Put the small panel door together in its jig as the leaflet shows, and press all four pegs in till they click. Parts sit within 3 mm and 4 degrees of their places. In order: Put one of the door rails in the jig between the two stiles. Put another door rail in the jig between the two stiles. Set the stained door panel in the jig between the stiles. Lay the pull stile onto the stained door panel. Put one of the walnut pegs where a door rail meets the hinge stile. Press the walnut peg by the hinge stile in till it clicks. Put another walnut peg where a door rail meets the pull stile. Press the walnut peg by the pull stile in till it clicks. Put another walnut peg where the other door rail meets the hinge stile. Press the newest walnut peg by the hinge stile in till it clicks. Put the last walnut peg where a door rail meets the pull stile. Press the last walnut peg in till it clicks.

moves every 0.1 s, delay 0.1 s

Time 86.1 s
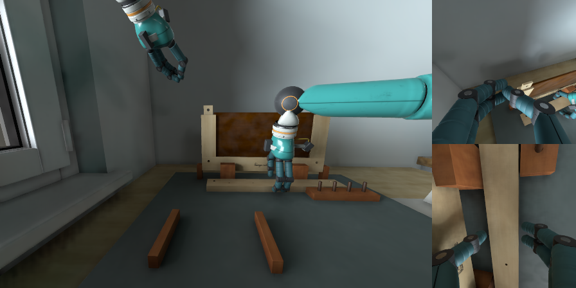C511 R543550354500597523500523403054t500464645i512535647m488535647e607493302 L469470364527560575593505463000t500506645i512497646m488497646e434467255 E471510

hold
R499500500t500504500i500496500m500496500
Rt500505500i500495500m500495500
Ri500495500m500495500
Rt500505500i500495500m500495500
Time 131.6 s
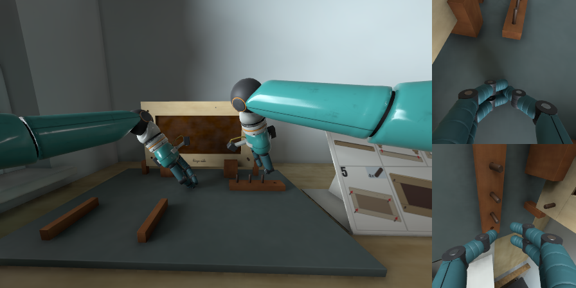C511 R535539356536582545483459590019t500481646i512517647m488518647e568502279 L478552355557581511515502401000t500507644i512498646m488500642e418509279 E503510

R500501501498497497500
R500501501
hold
hold
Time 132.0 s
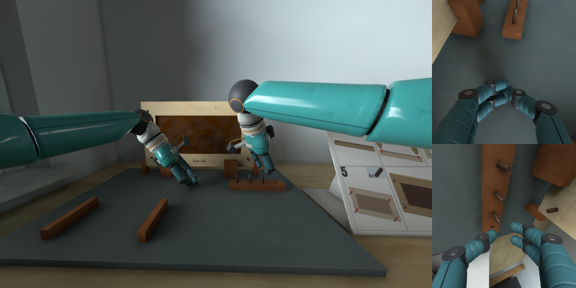C511 R535539356537582544480461590019t500481646i512517647m488518647e567502279 L478552355557581511515502401000t500507644i512498646m488500642e418509279 E503510

R499504501
R499508501i500499500
R499513501t500505499i500496499m500497499
R499515501t500502500i500498500m500498500 Lt500499500
R500513500t500506498i500496499m500496499
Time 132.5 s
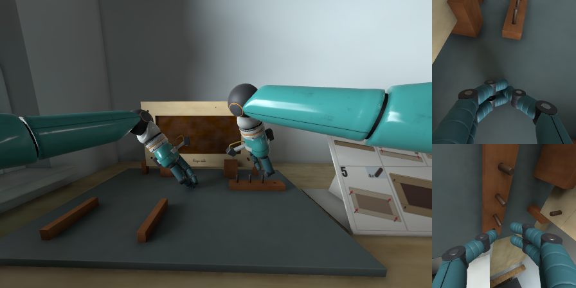C511 R535542356537581544480461590018t500482645i512516647m488517647e567503279 L478552355557581511515502401000t500507644i512498646m488500642e418509279 E503510

R500509500t500499500i500501500m500499500
R500505501i500501500
Rt500498501
Lt500500499
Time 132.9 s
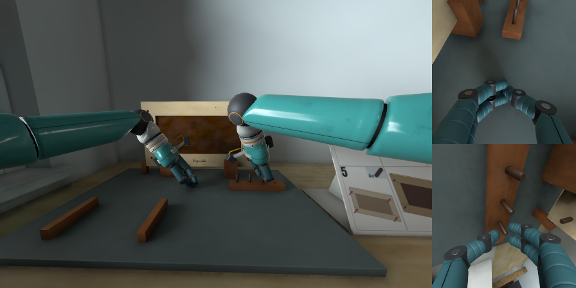C511 R535546356537581544480461590014t500483645i512515646m488515646e567505278 L478552355557581511515502401000t500507644i512498646m488500642e418509279 E503510

hold
Rt500504500i500496500m500497500
Rt500505500i500495500m500496500 Lt500499500
Rt500505500 Lt500499500
Rt500505500i500495500m500496500
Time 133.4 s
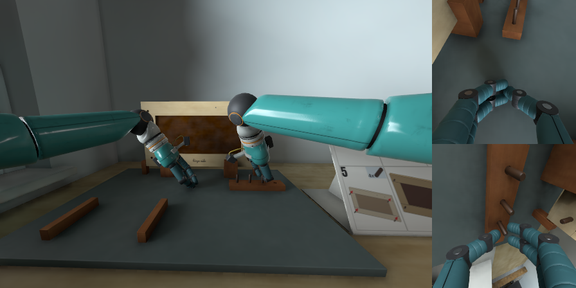C511 R535546356537582544480461590007t500488645i512512647m488512646e567505278 L478552355557581511515502401000t500508644i512498646m488500642e418509279 E503510

Rt500505500i500495500m500496500
Rt500505500i500495500m500496500
Rt500499500i500500499m500496501
Ri500500499m500496500
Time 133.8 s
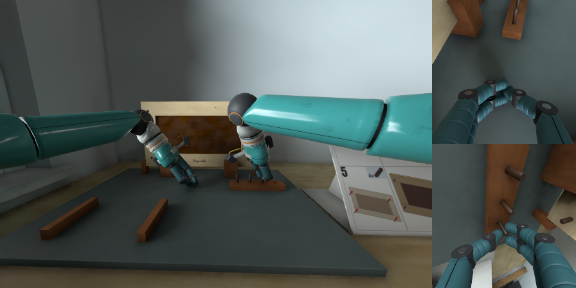C511 R535546356537582544480461590001t500491646i512509647m488508646e567505278 L478552355557581511515502401000t500508644i512498646m488500642e418509279 E503510

Rt500504499i500496499m500499500
Rt500510497i500493498m500497498
Rt500513494i500489496m500495496
Rt500512494i500488495m500494496
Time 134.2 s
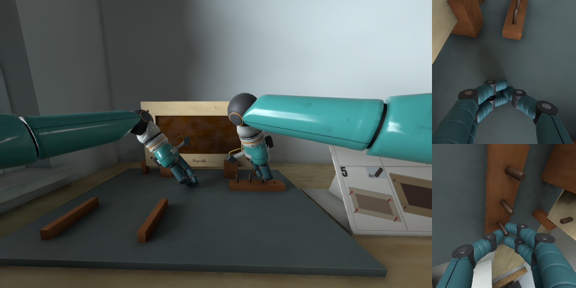C511 R535546356537582544480461590000t500493645i512509647m488504645e567505278 L478552355557581511515502401000t500508644i512498646m488500642e418509279 E503510

Ri500487495m500495498
hold
Rt500505498i500490496m500499500
Rt500502500i500492497m500501501
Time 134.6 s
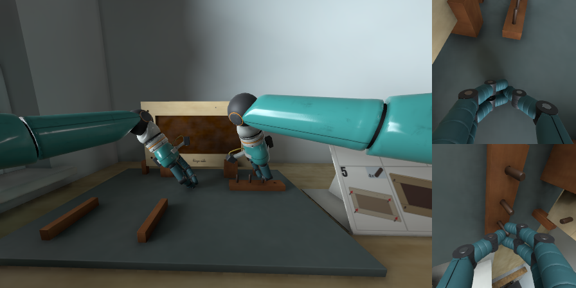C511 R535546356537582544480461590000t500494644i512509647m488503644e567505278 L478552355557581511515502401000t500508644i512498646m488500642e418509279 E503510

hold
Rt500503499
R500497501t500504498i500493497
R500494501t500505498i500495498
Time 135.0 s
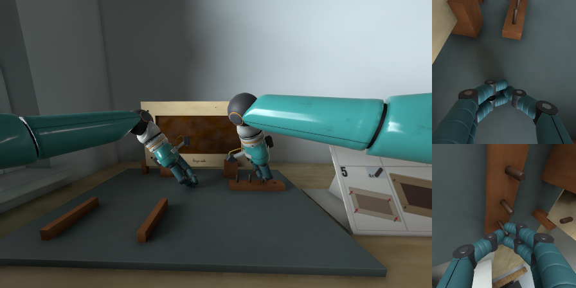C511 R535546355537582544480461590000t500493645i512507647m488504645e567505278 L478552355557581511515502401000t500508644i512498646m488500642e418509279 E503510

Rt500505498i500496499
Rt500506497i500495498m500499499
Rt500504498i500496498
Ri500496498
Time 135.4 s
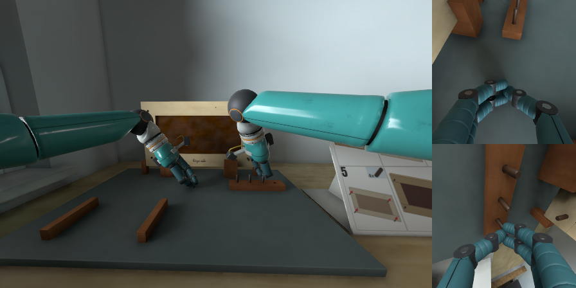C511 R535544356537581544480461590000t500495644i512506647m488505645e567505279 L478552355557581511515502401000t500508644i512498646m488500642e418509279 E503510

Rt500503499m500499500
R500504501499500500500t500500499i500499499m500502500
R500507502499500499500t500493501i500505500m500507501
R500506502499500499500t500489501i500509500m500510501
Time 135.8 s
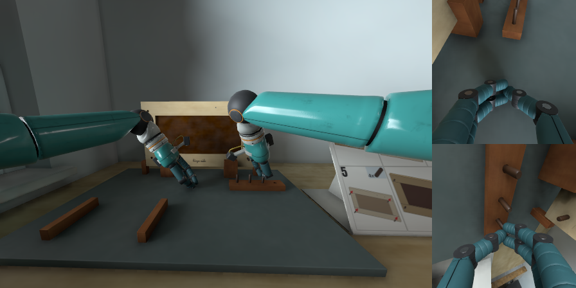C511 R535545356538582544480461590000t500495644i512507646m488505645e567505279 L478552355557581511515502401000t500508644i512498646m488500642e418509279 E503510

Rt500489501i500509500m500510501
Ri500509501m500510502
hold
Ri500501500m500502500
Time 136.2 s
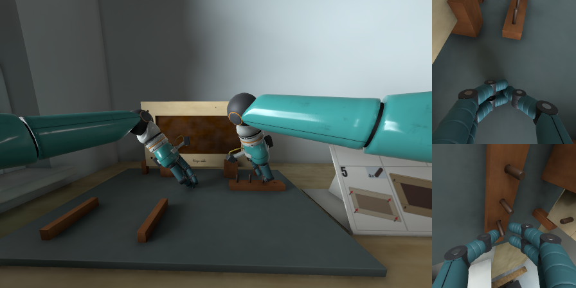C511 R535546356538582543479462590015t500484645i512516646m488516646e566505279 L478552355557581511515502401000t500508644i512498646m488500642e418509279 E503510

Ri500499500m500499500
hold
hold
hold
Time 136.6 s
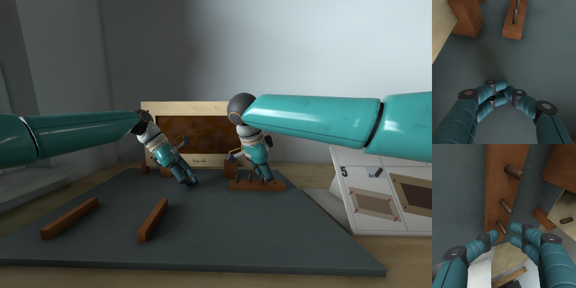C511 R535546356538582543479462590015t500483645i512516647m488516647e566505279 L478552355557581511515502401000t500508644i512498646m488500642e418509279 E503510

hold
hold
hold
hold
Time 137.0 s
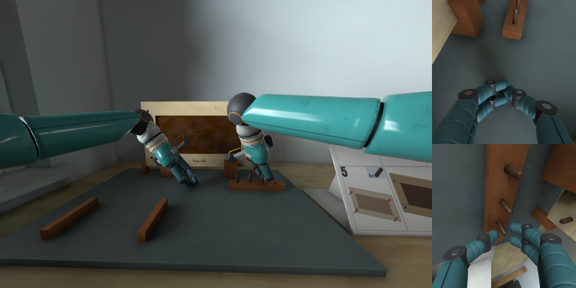C511 R535546356538582543479462590015t500483645i512516647m488516647e566505279 L478552355557581511515502401000t500508644i512498646m488500642e418509279 E503510

hold
hold
Rt500504500i500495500m500495500
hold
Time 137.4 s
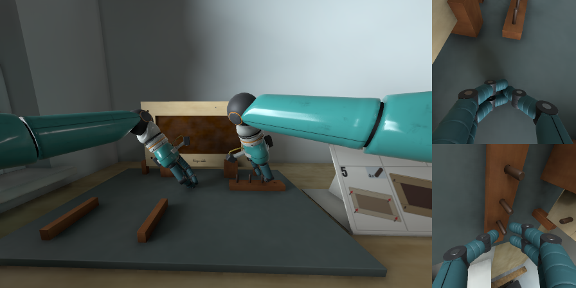C511 R535546356538582543479462590014t500484645i512515647m488515647e566505279 L478552355557581511515502401000t500508644i512498646m488500642e418509279 E503510

Rt500504500i500495500m500495500
Rt500504500i500495500m500495500
Rt500504500i500495500m500495500
Rt500504500i500495500m500495500
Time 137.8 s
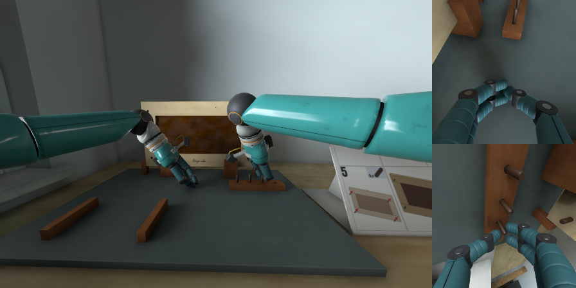C511 R535546356538582543479462590003t500489645i512509647m488509647e566505279 L478552355557581511515502401000t500508644i512498646m488500642e418509279 E503510

Rt500500501i500499500m500498500
Rt500504498i500496498m500497498
Rt500508496i500493496m500495497
Rt500511494i500491495m500493496
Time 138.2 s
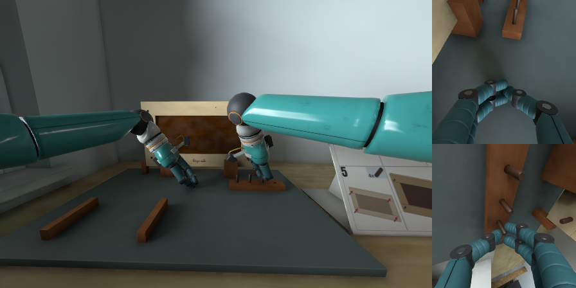C511 R535546356538582543479462590000t500490645i512508647m488505646e566505279 L478552355557581511515502401000t500508644i512498646m488500642e418509279 E503510

Ri500491496
Rt500509496i500490496m500496498
Ri500489496
Rt500508497m500497499
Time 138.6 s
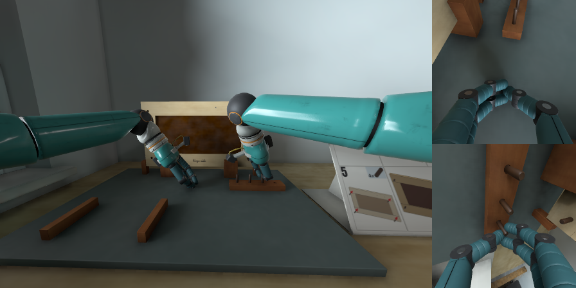C511 R535546356538582543479462590000t500492644i512509646m488502644e566505279 L478552355557581511515502401000t500508644i512498646m488500642e418509279 E503510

hold
R500500501e502497501
R500497501e503495502
R500494501
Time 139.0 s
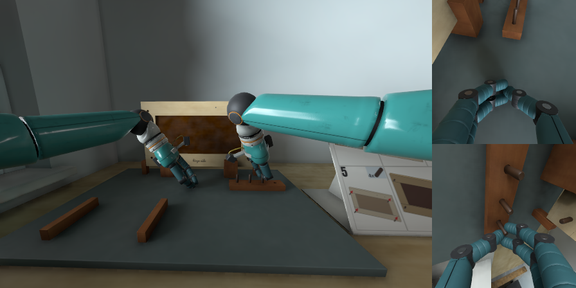C511 R535545356538582543479462590000t500492644i512508647m488501644e567504279 L478552355557581511515502401000t500508644i512498646m488500642e418509279 E503510

hold
R500499501
hold
hold
R500493501
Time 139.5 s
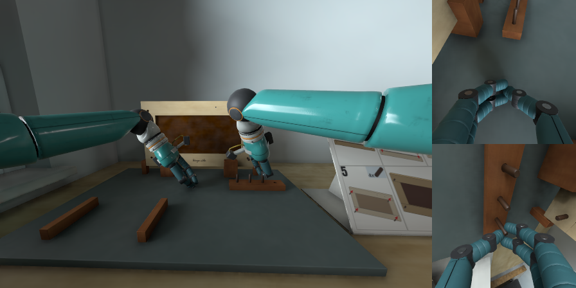C511 R535543356538582543479462590000t500492644i512508647m488501644e567503279 L478552355557581511515502401000t500508644i512498646m488500642e418509279 E503510

R500485501501500501500
R500483501507502503500
R500486500512505504500
R500488500515506505500
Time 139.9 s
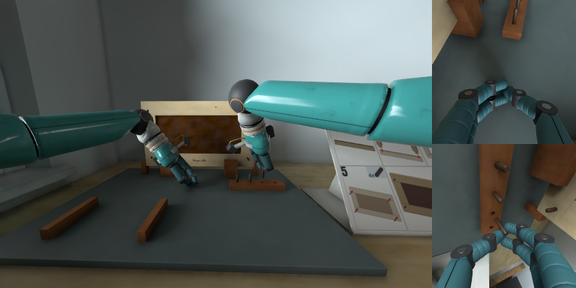C511 R535537356537580548483455588000t500492644i512508647m488501644e570502279 L478552355557581511515502401000t500508644i512498646m488500642e418509279 E503510

R498488500516506506500
R497486501516506506500
R496484502516506505500
R495483503516506505500
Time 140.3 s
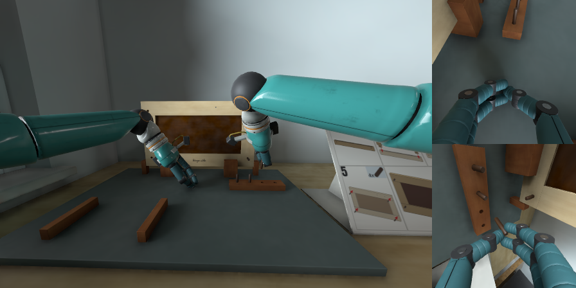C511 R534531356535569563495434575000t500492644i512508647m488501644e574505277 L478552355557581511515502401000t500508644i512498646m488500642e418509279 E503510

R494482503516506506500
R494481503517506506500
R494481504516506505500
R495481505516506505500e497498501
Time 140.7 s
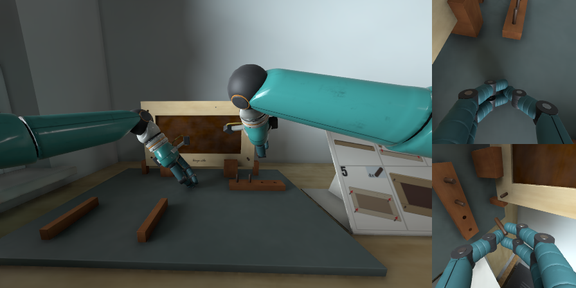C511 R532522357536555575508418557000t500492644i512508647m488501644e574507277 L478552355557581511515502401000t500508644i512498646m488500642e418509279 E503510

R495480506516506506500
R496480506516506505500
R495481506516506505500i500488495m500497499
R496481506517506506500
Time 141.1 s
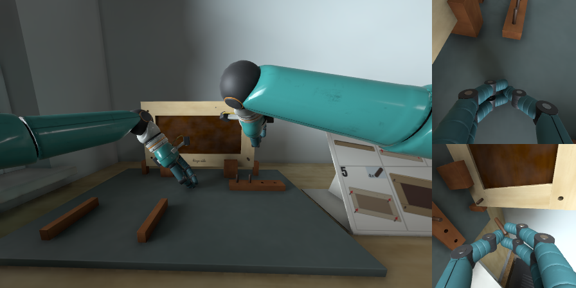C511 R530514359539542582518409538000t500492644i512508647m488501644e572506277 L478552355557581511515502401000t500508644i512498646m488500642e418509279 E503510

R496481507517506506500
R496482507516506505500
R496482507516506505500 Lt500499500
R496483507516506505500
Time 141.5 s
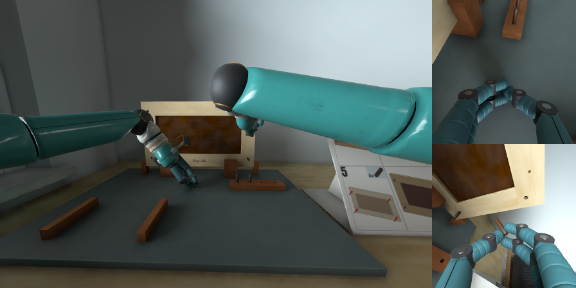C511 R529505362543524587529405512000t500492645i512508647m488501644e568507278 L478552355557581511515502401000t500508644i512498646m488500642e418509279 E503510

R497486508516506505500e488497503
R497491509516506506500e487498502
R498496510516506506500e485501501
R498499510516506505500
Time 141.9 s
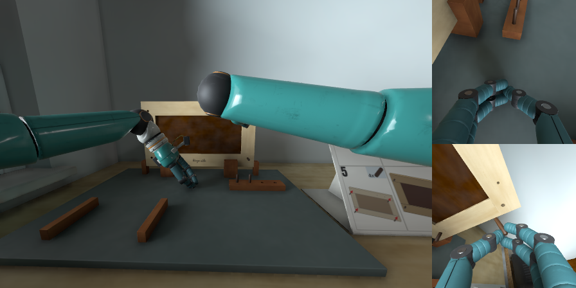C511 R528497365551505586538409483000t500492645i512508647m488501644e561506279 L478552355557581511515502401000t500508644i512498646m488500642e418509279 E503510

R499502510516506505500
R500502509514505504500
R500502507510503503500
R499502504505502502500
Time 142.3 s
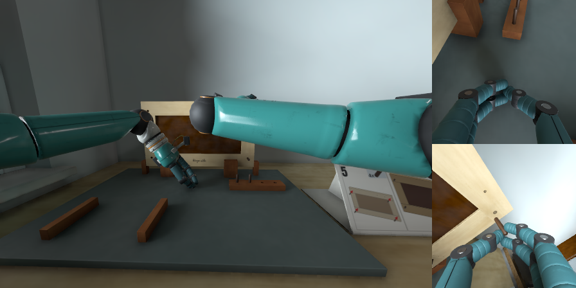C511 R528497369558491581541418461000t500492645i512508647m488501644e554507278 L478552355557581511515502401000t500508644i512498646m488500642e418509279 E503510

hold
R500502501500500500500
hold
hold
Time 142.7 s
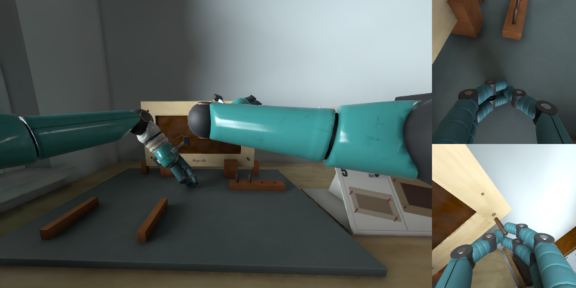C511 R527497369559489580542420458000t500492645i512508647m488501644e553507278 L478552355557581511515502401000t500508644i512498646m488500642e418509279 E503510

hold
R500501503501499500500
R500501505503499500500
R500502506504499500500
R499501506
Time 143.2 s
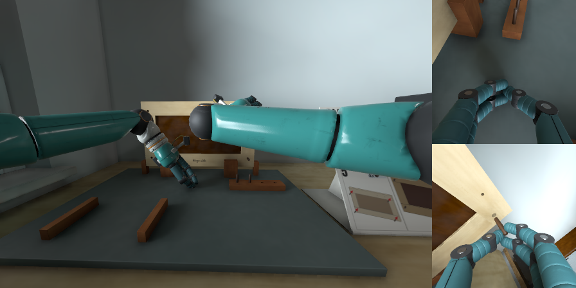C511 R528497370558487580542421457000t500492645i512508647m488501644e553507278 L478552355557581511515502401000t500508644i512498646m488500642e418509279 E503510

R500501506
R500501505500499501500
R500501505
R501501506500499500500
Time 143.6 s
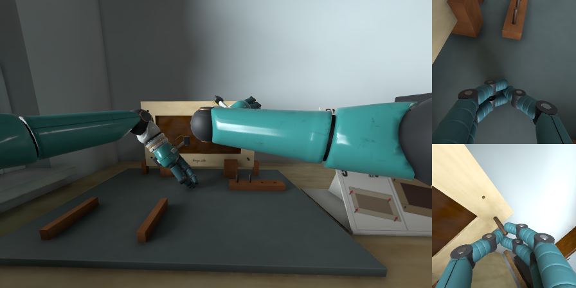C511 R527497372557486581544422455000t500492645i512508647m488501644e552507278 L478552355557581511515502401000t500508644i512498646m488500642e418509279 E503510

R500501506
R500501506500500499500
R500501507
R500501507
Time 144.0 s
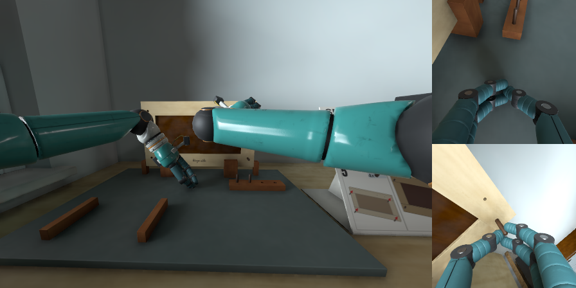C511 R528497374557485581543422455000t500492645i512508647m488501644e551507278 L478552355557581511515502401000t500508644i512498646m488500642e418509279 E503510

R500501506499499500500
R500501504
hold
hold
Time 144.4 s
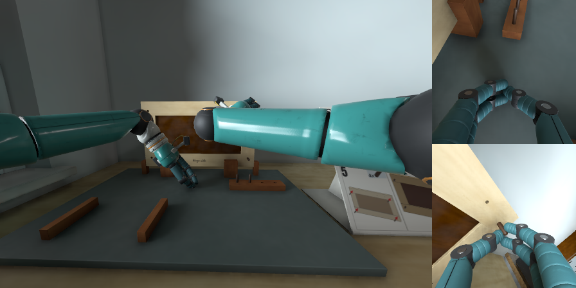C511 R528497376556486581544421456000t500492645i512508647m488501644e551506279 L478552355557581511515502401000t500508644i512498646m488500642e418509279 E503510

Rt500506498i500491496m500498499
Rt500502499i500497499m500499500
Rt500499500i500501500m500501500
Rt500498500i500502500m500503500
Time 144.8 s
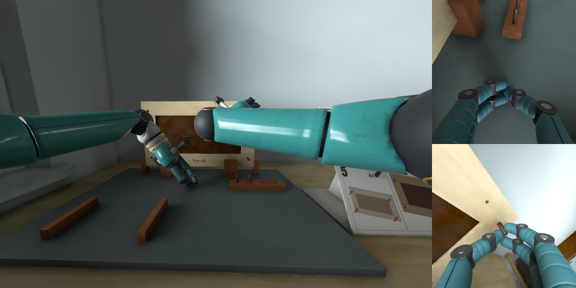C511 R528497376556486581544421456000t500491645i512509647m488501644e551506279 L478552355557581511515502401000t500508644i512498646m488500642e418509279 E503510

Rt500497500i500503500m500504500
Rt500495500i500504500m500506501
Rt500494500i500505499m500509501
Rt500496500m500509501
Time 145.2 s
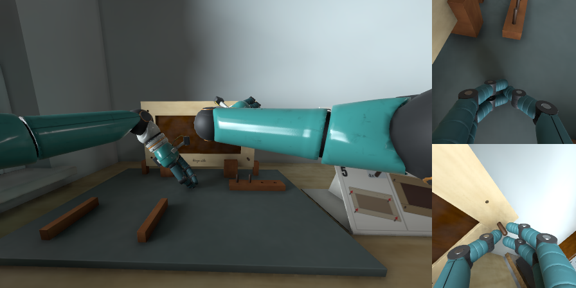C511 R528497376556486581544421456005t500487645i512512647m488506645e551506279 L478552355557581511515502401000t500508644i512498646m488500642e418509279 E503510

Ri500502500m500507502
hold
R500501500m500502501
R499501494m500501500
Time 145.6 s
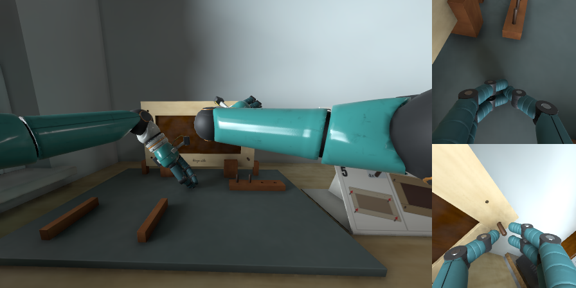C511 R528497375556486581544421456013t500484645i512515647m488514647e551506279 L478552355557581511515502401000t500508644i512498646m488500642e418509279 E503510

R499501489m500501500
R500499488
R500496489
R501493493e507497501
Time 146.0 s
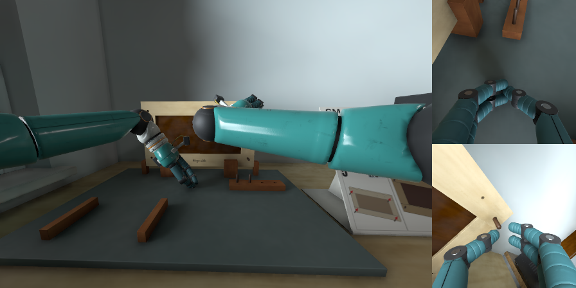C511 R528497371556486582544421456013t500484645i512515647m488515647e554508278 L478552355557581511515502401000t500508644i512498646m488500642e418509279 E503510

R501492498e505494502
R500495500
hold
hold
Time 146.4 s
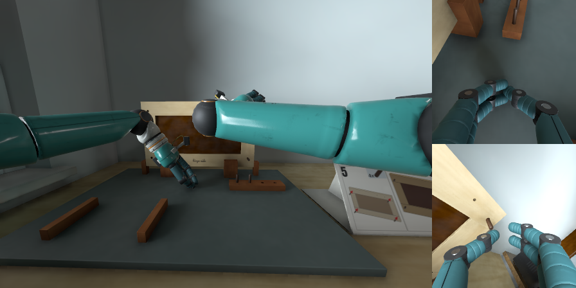C511 R528494369556486581543421456013t500484645i512515647m488515647e556507278 L478552355557581511515502401000t500508644i512498646m488500642e418509279 E503510

hold
R499500503
R499500505
R499500507
R500501507
R500501506
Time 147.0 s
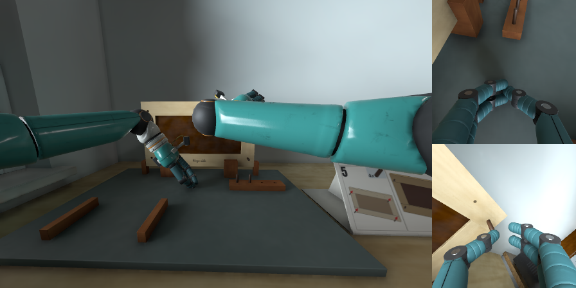C511 R528494371556486581543421456013t500484645i512515647m488515647e555506279 L478552355557581511515502401000t500508644i512498646m488500642e418509279 E503510

R500501507t500499501
R500502507
R500502507500500500500
R500502507
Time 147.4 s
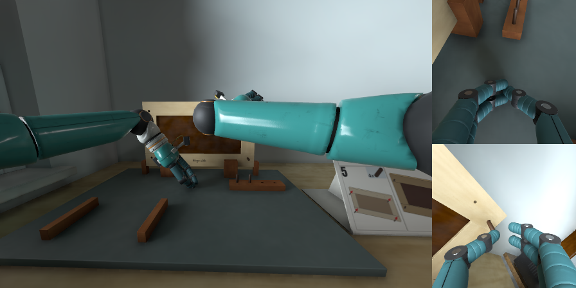C511 R528494373556486581544421456011t500486645i512515647m488515647e553505279 L478552355557581511515502401000t500508644i512498646m488500642e418509279 E503510

R501502508t500496502
R501502509t500494502 Lt500499500
R501502510t500492503
R502502510t500489504
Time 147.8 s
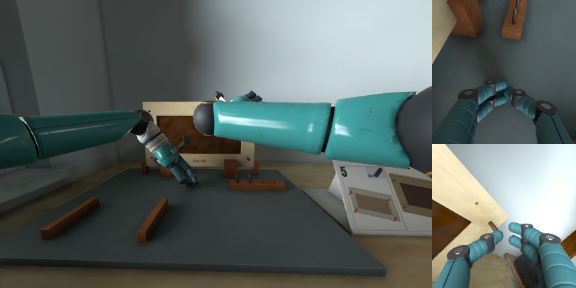C511 R527494375556485581544422456006t500491643i512515647m488515647e551505279 L478552355557581511515502401000t500508644i512498646m488499643e418509280 E503510

R502502509t500486505 Lt500499500m500498503
Rt500484506
R502502508t500482507
Rt500480507
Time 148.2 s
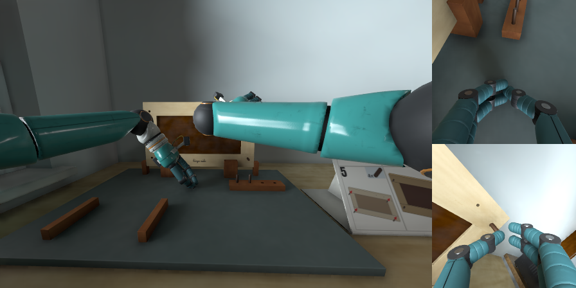C511 R527494376556485581544422456005t500492642i512515647m488515647e551504280 L478552355557581511515503401000t500507644i512498646m488499643e418509280 E503510

Rt500478508
Rt500477508 Lt500499500
R503502505t500475508 L499511498
R503502500t500474507 L499503499498500500500
R503502495t500474506 L500493500499500500500t500499499m500500502
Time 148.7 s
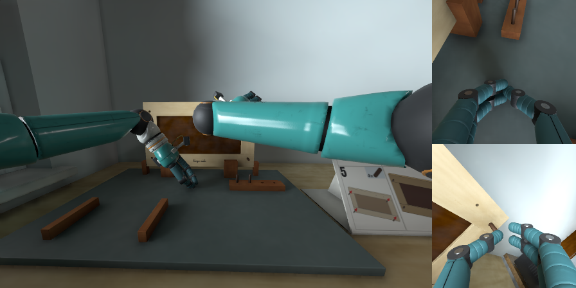C511 R527494375556485581544422456009t500489644i512515647m488515647e551505279 L478552355557582510515502401000t500507645i512498646m488498644e418509280 E503510

R502501491t500481505i500499500m500499500 L501482501501500500500e493491501
R500506485497497502500t500502502i500495500m500495500 L504478501503502501500t500500499i500499500m500499501e495488503
R497511479493492505500t500513498 L507485499504505503500t500505500i500493500m500492501
R495516475489489507500t500517496i500494500m500495500e528514492 L511490497506507505500t500510501i500487500m500486501
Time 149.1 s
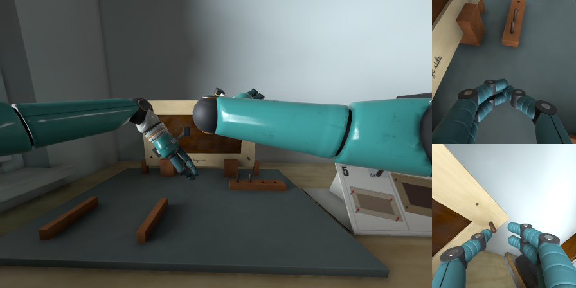C511 R527495367552492585549421463015t500480648i512512647m488512647e560509277 L479544354555582511511506401000t500508644i512496646m488496646e416505280 E503510

R494517475489488507500t500513497i500494500m500495500e526512492 L512491497507507506500t500511502i500486501m500486501
R493518476489488507500i500494500m500495500 L511492497506507506500
R493520477489488507500t500506500i500495500m500495500 L510495497506508506500
R493518477489488507500t500503499i500497499m500497499 L510493498506508506500t500501500i500498500
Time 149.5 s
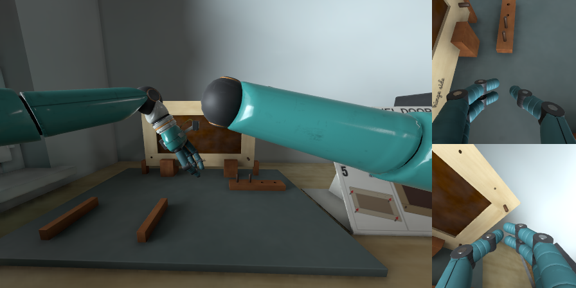C511 R523502356535511593562423486000t500492646i512506647m488506647e570515274 L484540353549586514499517401018t500518646i512483647m488483647e418502281 E503510

R494518476489488507500t500512495i500490496m500491496 L511493498506508506500
R494518476489487507500t500520488i500483491m500484492e518511489 L511493498506507505500
R494518477488487507500t500525484i500480488m500480489e518510489 L511494498507507506500
R493518477488488507500t500517490i500486492m500486493e516510488 L511493498507507506500
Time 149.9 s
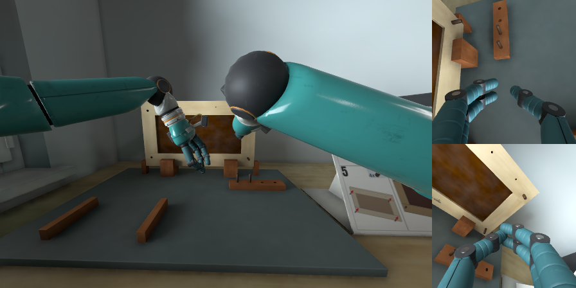C511 R521509347517527595569428508000t500497644i512502645m488502645e576519270 L488536353544588517488525404019t500518646i512483647m488482647e419500282 E503510

R493518477489488507500t500509495i500492496m500493496e515511487 L512494498506508506500
R493517477489488507500t500502498i500498499m500498499e515511487 L512494499506508506500
R494518477489488507500t500497501i500502501m500502501e515511487 L513495499506507506500
R494518478489487507500e515510487 L513495499506507505500
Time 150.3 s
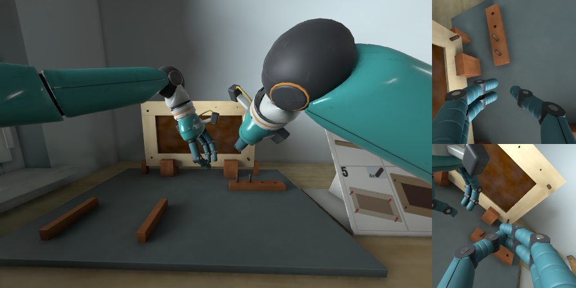C511 R517517335494545589573441535000t500496644i512502645m488503645e584525264 L493533352537590522473533410019t500518646i512483647m488482647e424496284 E503510

R494518478488487507500t500499500e515509486 L513496500507508506500
R493517478488488507500e514508486 L513497500507508506500
R493517477489488507500e514507485 L514496501507507506500
R494518477489487507500 L514500501506507505500
